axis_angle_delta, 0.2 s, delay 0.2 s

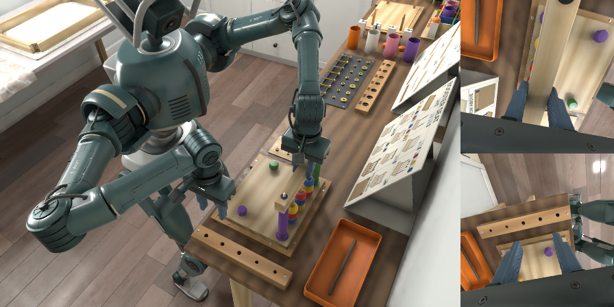R 350 -243 225, -1 0 -100, -100 0 1, 45. L 475 -9 199, 0 0 -100, -100 0 0, 28. Base. Camera 707 -630 943, -42 56 -72, 84 54 -7

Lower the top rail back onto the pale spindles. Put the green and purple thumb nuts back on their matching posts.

right position: -0.5 6.8 -2.1; rotation: 0.02 0.00 1.00 28.6
left position: -0.6 0.5 2.7; gripper: 4.6
base: 0.0 0.0 0.0
